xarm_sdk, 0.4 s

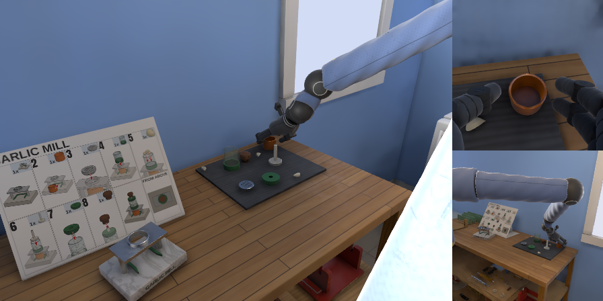R 992 -273 56, 74 -3 -68, -4 -100 1, 70, tips 0 -47 176, 15 46 178, -15 46 178. Base. Camera 22 327 583, 82 -34 -45, -41 -91 -5
arm.set_servo_cartesian([991.6, -273.0, 56.4, 179.5, -47.4, -2.0])
arm.set_gripper_position(391)
arm.move_thumb(0.0, -47.0, 176.5)
arm.move_index(15.2, 45.5, 177.9)
arm.move_middle(-15.2, 45.5, 177.9)
base.move(0.0, 0.0, 0.0)

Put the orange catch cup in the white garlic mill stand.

arm.set_servo_cartesian([996.3, -273.0, 42.0, 179.7, -47.6, -2.0])
arm.move_thumb(0.0, -47.3, 176.6)
arm.move_index(15.2, 45.1, 178.0)
arm.move_middle(-15.2, 45.1, 178.0)
